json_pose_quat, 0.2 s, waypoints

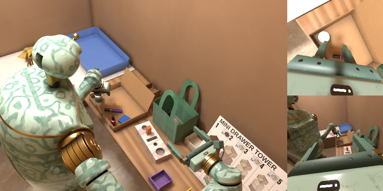R 402 -306 382, -10 99 -7, 99 11 0, 110. L 339 317 95, 32 33 -89, 79 -61 6, 49. Base. Camera -27 -767 1180, 36 62 -70, 88 -48 2
{"right": {"position": [0.402, -0.306, 0.382], "rotation": [0.507, -0.488, -0.544, -0.458], "gripper": 0.110}, "left": {"position": [0.339, 0.317, 0.095], "rotation": [0.078, -0.869, -0.433, -0.225], "gripper": 0.049}, "base": [0.000, 0.000, 0.000]}

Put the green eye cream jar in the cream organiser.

{"left": {"position": [0.325, 0.347, 0.090], "rotation": [0.102, -0.850, -0.479, -0.195]}}
